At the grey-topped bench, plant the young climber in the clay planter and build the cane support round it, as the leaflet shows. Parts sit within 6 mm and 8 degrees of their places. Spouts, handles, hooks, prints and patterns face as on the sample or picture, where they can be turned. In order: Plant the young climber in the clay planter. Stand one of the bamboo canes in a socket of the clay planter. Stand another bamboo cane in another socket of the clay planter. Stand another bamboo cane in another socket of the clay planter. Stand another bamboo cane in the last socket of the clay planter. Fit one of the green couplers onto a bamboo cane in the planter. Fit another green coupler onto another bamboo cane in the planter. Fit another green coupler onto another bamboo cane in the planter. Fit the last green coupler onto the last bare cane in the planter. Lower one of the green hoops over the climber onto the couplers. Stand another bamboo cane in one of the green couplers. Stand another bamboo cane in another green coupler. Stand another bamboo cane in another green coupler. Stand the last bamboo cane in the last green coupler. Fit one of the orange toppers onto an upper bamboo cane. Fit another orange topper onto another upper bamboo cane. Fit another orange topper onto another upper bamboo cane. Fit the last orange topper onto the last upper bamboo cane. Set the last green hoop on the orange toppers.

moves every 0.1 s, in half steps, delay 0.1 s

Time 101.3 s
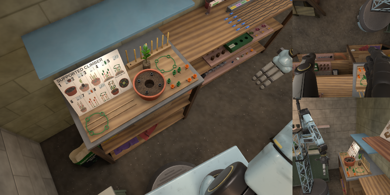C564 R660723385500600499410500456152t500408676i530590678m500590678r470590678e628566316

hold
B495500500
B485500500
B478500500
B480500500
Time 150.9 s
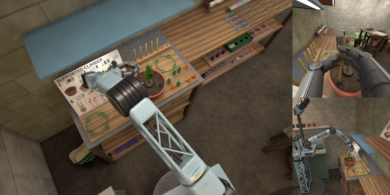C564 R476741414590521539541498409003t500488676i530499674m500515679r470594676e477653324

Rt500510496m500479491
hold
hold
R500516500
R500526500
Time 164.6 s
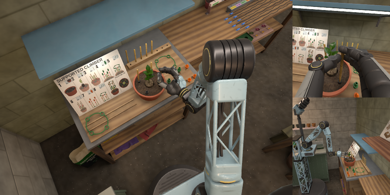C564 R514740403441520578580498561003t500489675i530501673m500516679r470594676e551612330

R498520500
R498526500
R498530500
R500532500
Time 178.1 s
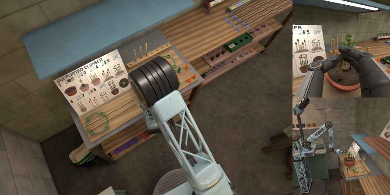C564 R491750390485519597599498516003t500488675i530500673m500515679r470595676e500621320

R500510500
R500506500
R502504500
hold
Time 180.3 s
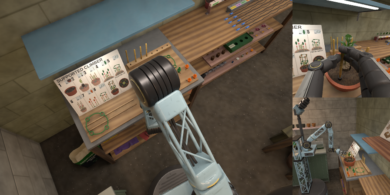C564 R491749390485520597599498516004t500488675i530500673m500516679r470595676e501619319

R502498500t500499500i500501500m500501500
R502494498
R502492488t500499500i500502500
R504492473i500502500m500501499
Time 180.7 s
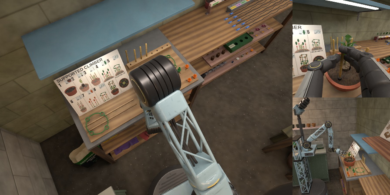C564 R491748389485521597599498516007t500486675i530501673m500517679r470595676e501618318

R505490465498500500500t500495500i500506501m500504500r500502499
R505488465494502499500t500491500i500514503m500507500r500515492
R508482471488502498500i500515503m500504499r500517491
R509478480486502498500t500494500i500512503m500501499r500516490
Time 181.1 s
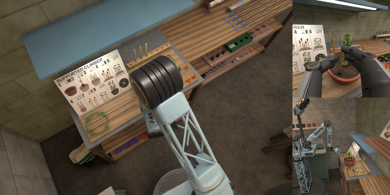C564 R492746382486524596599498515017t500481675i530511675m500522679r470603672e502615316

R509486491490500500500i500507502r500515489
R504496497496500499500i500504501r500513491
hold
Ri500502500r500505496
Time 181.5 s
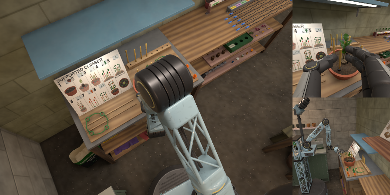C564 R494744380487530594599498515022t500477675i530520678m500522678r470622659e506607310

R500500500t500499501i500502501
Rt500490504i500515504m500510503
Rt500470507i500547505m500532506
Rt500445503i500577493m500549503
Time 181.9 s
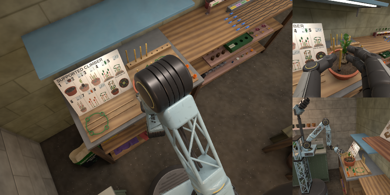C564 R493744380487530594599498515045t500466680i530540683m500534682r470624657e506607310

Rt500445498i500581477m500552497
Rt500457493i500555475m500539494
Rt500478494i500527483m500521495
Rt500490496i500510492
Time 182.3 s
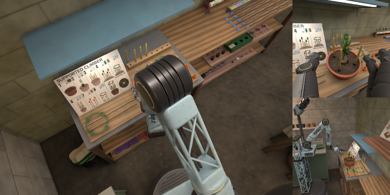C564 R494744380487530595599498515152t500411678i530620661m500588679r470624657e506607310

Ri500504496
R500498502t500499499i500502498m500499500
R497484517496502499500t500503500m500495500
R495468533490506500500t500507500m500492500
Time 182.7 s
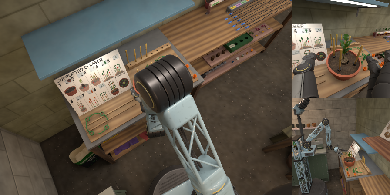C564 R493743382487531594599497514152t500410676i530625657m500588679r470624657e507606309

R497452547482508499500t500509499m500491499
R499448557477510497500t500510499m500491499
R503450562473506498500t500509499m500490499
R508458564471502498500t500508500m500490500
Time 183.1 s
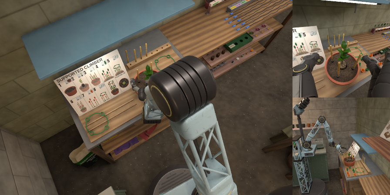C564 R493734392493542590600498509132t500421676i530625657m500576678r470624657e515596301

R518462564469498497500t500507500m500490500
R522470563469492497500t500506500m500489500
R528478564469486497500t500507499m500489500
R535486568467484497500t500507499m500489500
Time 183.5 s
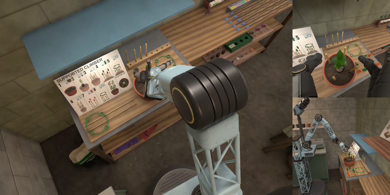C564 R497727407491563577599498514108t500430676i530625657m500561678r470624657e528587293

R538492565469482495500t500508500m500489500
R539498559473480494500t500508500m500489500
R543506554475480494500t500509500m500489495
R545510554477480493500t500509500m500489490
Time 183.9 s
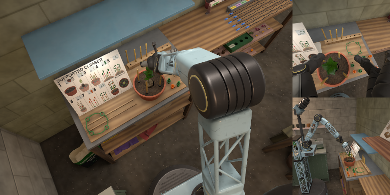C564 R506727420484578560596498527085t500439676i530625657m500547677r470625657e538589300

R542514552477478493500t500510500m500489486
R545518554477474493500t500509500m500490487
R549524553478472491500t500509497m500496492
R552530551480470491500t500510492m500496497
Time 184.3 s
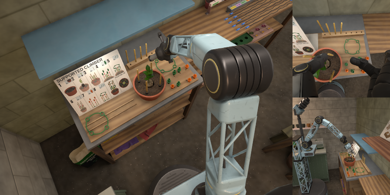C564 R516731431480588542589499545061t500449675i530625657m500534661r470625657e548597313

R548536547480470491500t500511487m500497499
R549540543482470489500t500511485m500497500
R547544539484468488500t500510489
R546548535486468488500t500503500i500499501m500497499r500499501
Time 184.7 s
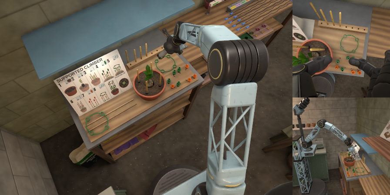C564 R526740440479595525576500565043t500464659i530625657m500531660r470625657e555609327

R545552531488468488500t500495505i500501500m500499500r500501500
R543558530490468487500t500497500
R540562524490468487500t500502497
R539568518492468487500t500505496i500499501m500501500
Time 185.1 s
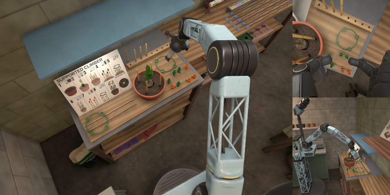C564 R535750445483598513560500580044t500463661i530625657m500530660r470625657e558620337

R541574514492468485500t500503499i500499500m500496499r500499500
R540584510494466485500t500499499i500501499m500501500r500501499
R537590506494468485500t500501499
R536592500496472484500r500505496
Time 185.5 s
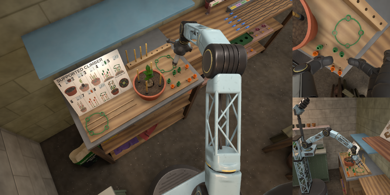C564 R545770448492600502536501593041t500465658i530625657m500530660r470622659e559639348

R530582497498476486500t500502500r500503497
R520562497498484490500
R512538496499492494500
R506516499
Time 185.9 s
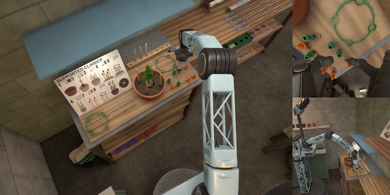C564 R550784447500600499523501597040t500467658i530625657m500531660r470625657e558648353

hold
R500498500
hold
hold
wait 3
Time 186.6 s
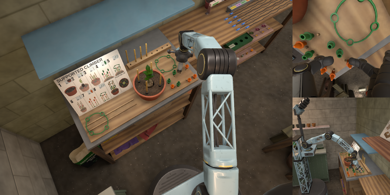C564 R550784447500600500523500597040t500467658i530625657m500531660r470625657e558648353

R499516494
R498532490500498500500
R499538492
R499536496
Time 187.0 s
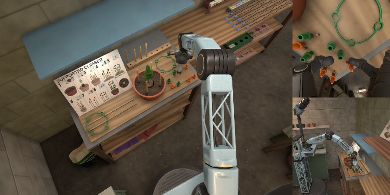C564 R550789446500600499522501597040t500467658i530625657m500531660r470625657e558650354

R500534498
R500530500
R500516502
hold
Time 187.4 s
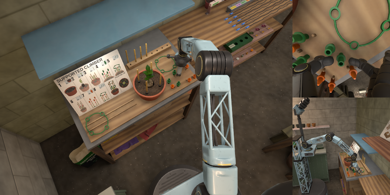C564 R550796446500600499522501597040t500467658i530625657m500531660r470625657e557654355

hold
R500500498
Rt500502500m500499500
Rt500505500m500495500
Rt500505500
Rt500504500m500495500
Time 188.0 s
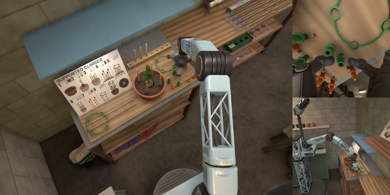C564 R550796446500600500522500597033t500471658i530625657m500527660r470625657e557654355

Rt500503500m500495500
Rt500503500m500495500
Rt500503500m500495500
Rt500503500m500495501
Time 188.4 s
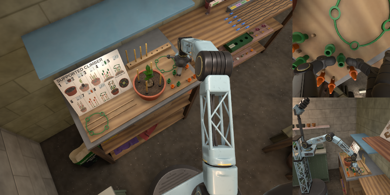C564 R550796446500600500522500597024t500474658i530625657m500521660r470625657e557654355

Rt500504499m500495500
Rt500501498i500499501m500497498r500499501
R500498500t500502498i500497503m500496497r500496504
R500480500t500503498i500496503m500494497r500494505
R498458498i500497503
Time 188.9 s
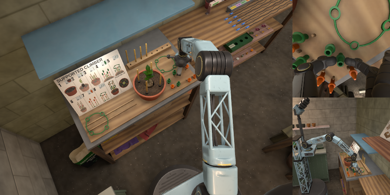C564 R550795446500600499522501597020t500475657i530623658m500519659r470623658e557653355

R489430496t500504499i500497502
R478414489i500495504m500494498r500496503
R465408483t500505498i500495504m500493497r500495504
R456408474t500506498i500494504m500492497r500495504e485430466
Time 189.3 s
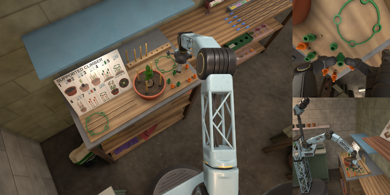C564 R547780444500600500522500597020t500475658i530618662m500519660r470617663e555641349

R449410471i500495503m500491496r500496503
R445412468t500507497i500495503m500490495r500496502
R442414462t500508497i500497502m500488495r500497502
R443414460t500508496i500497502m500488494r500497502
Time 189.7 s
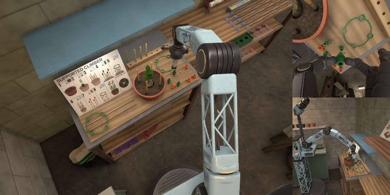C564 R536760438500600500523500597019t500476658i530612667m500519660r470611667e550625341

R443416460
R441420460t500509496i500497502m500486493r500497502
R437424457
R435424457t500510495i500497502m500485492r500497502
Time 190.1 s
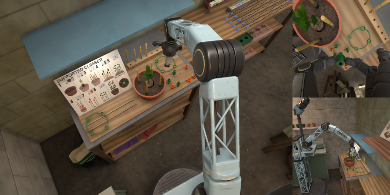C564 R523743429500600500523500597019t500476659i530609669m500519660r470609669e544613330

R429428458i500497502m500484492r500497502
R423436461
R415448462t500511494i500497502m500483491r500497502
R409458463t500512494i500497502m500482490r500497501
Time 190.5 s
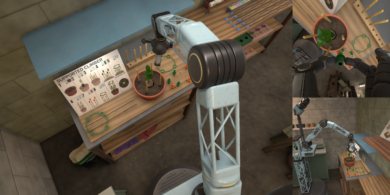C564 R507728420500600500523500597019t500476659i530606671m500519660r470606671e537605321

R406480468
R407502474t500513493i500497502m500481489r500497501e465506497
R425530483
R450550490t500514492i500497501m500479488r500497502
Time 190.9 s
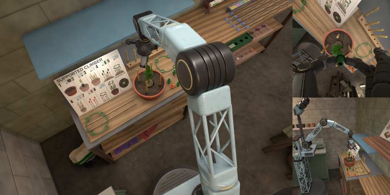C564 R487725414500600500523500597019t500476659i530602673m500519660r470602672e529605320

R473552496
R492540499500500502500i500497501m500478487r500496502
R500522500t500515491i500497502m500477486
Ri500496502r500497502
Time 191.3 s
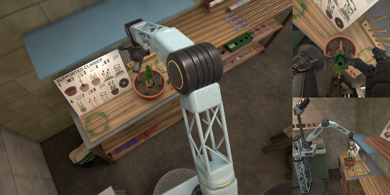C564 R482735413500600500522500597019t500476659i530599674m500518660r470598675e527609323

hold
hold
hold
hold
hold
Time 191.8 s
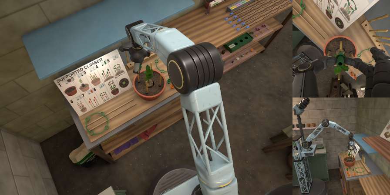C564 R482735413500600500522500597019t500476659i530595676m500519660r470596676e527609323

R494500501500500498500
R488502502499500496500
R484504502499500494500
R486506502499500494500
R492506503499500496500
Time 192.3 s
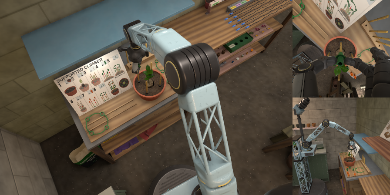C564 R480736413503600499523500597019t500476659i530595676m500519660r470596676e523611323

R496506501
R498506498
R498508498
R500510500
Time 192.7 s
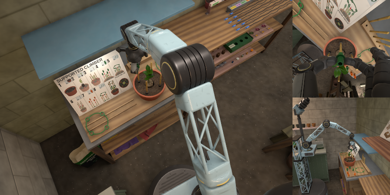C564 R479737414504600499523500597019t500476659i530595676m500519660r470596676e522612324

R500512500
hold
hold
hold
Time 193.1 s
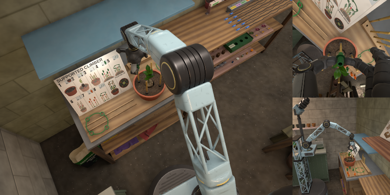C564 R479738414504600499523500597019t500476659i530595676m500519660r470596676e522612324

R500516500
R500528500
R500536500
R502540500
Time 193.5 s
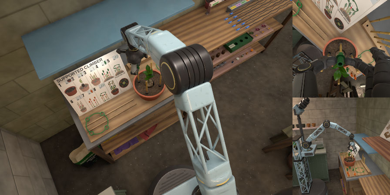C564 R479740414504600499523500597019t500476658i530595676m500519660r470596676e522614325

R502536498
R500526498
hold
hold
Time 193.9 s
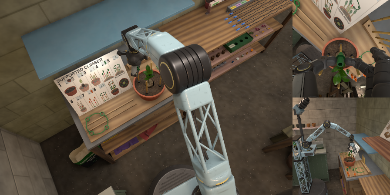C564 R479744414504600499523500597020t500476657i530595676m500519659r470596676e521615326

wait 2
R500514500t500508497m500487495
R500508500t500499500m500499500
R500504500m500500501
R502500498t500499500m500501500
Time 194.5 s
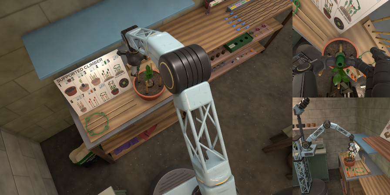C564 R478744414504600499523500597020t500475657i530595676m500519659r470596676e521615326

R502498498t500499500m500502500
R500494500t500498500m500502500
R500476502t500495500i500502499m500506500r500502499
R502458500t500492501i500515492m500510501r500515492
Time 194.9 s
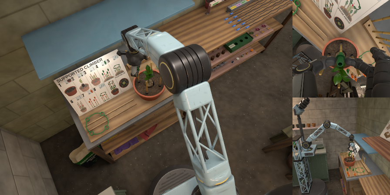C564 R479743414504600499522500597023t500473657i530595676m500520659r470596676e522613325

R506456499t500494500i500520489r500521487
R514464498t500497500i500519488r500518488
R538474494t500499500i500514490r500510492
R565480486i500509492
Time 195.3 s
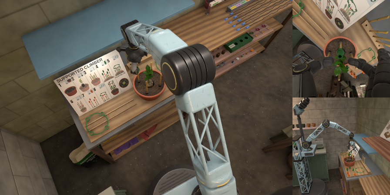C564 R481734413504600499522500597038t500467657i530616664m500529660r470615665e525609322

R590484482500502502500i500506495m500501500r500505496
R604494478501504504500i500504497r500505496
R606510478501506504500r500505496
R604524480500506502500r500505495
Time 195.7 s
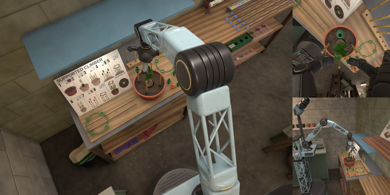C564 R500732409502600500524500597040t500467658i530625657m500530660r470620661e536601317

R597544487498508502500i500501499
R590562492498510502500r500504496e543508518
R579576500500510500500r500503497e535522529
R570582507500510500500i500502498r500503497
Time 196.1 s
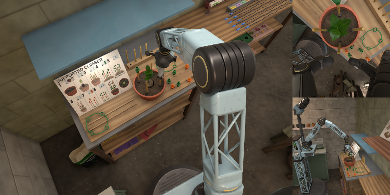C564 R521743406500600499530501595040t500467658i530623659m500530660r470620661e544602320

R563588513500508500500
R560592519502508500500r500503497
R556592524502508500500r500503497
R553590526500506500500i500503497r500503497
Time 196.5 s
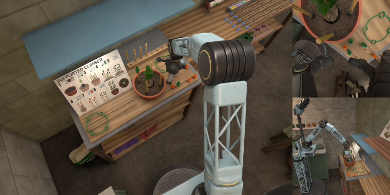C564 R533759409500600499536501593040t500467658i530623659m500530660r470619662e548609327

R549588527500504500500r500507494
R545582528
R534562521502502500500r500507493
R523540515r500503497
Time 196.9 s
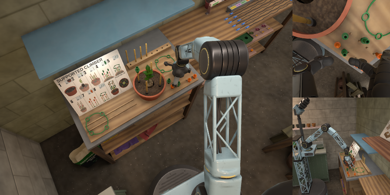C564 R544778415500600499539501592040t500467658i530622659m500530660r470622659e552623339

R511520506r500502498
Rr500503498
Rr500504496
Rr500502498
